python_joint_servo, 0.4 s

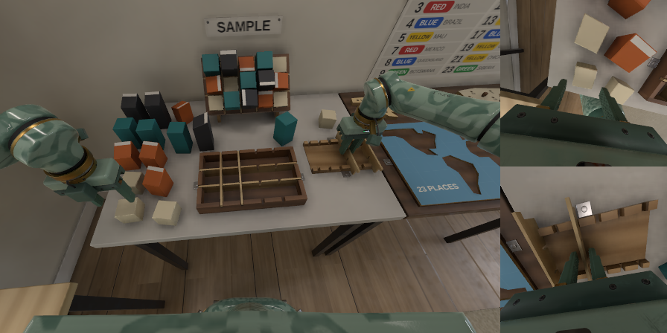R joints 86 43 -92 74 -124 90 0, 579 -314 34, 0 0 -100, -8 100 0, 21. L joints 90 74 -94 130 -131 98 -146, 378 316 100, 0 1 -100, 14 -99 -1, 62. Torso joints 264. Base. Camera 170 0 527, 57 0 -82, -1 -100 0
right.servo_j([1.501, 0.755, -1.601, 1.283, -2.160, 1.574, -0.003])
right.gripper.move(0.021)
left.servo_j([1.573, 1.298, -1.638, 2.264, -2.294, 1.708, -2.542])
left.gripper.move(0.062)
torso.move(0.264)
base.move(0.000, 0.000, 0.000)

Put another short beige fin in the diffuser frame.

right.servo_j([1.497, 0.759, -1.599, 1.291, -2.164, 1.564, 0.006])
right.gripper.move(0.000)
left.servo_j([1.573, 1.297, -1.638, 2.263, -2.293, 1.708, -2.542])
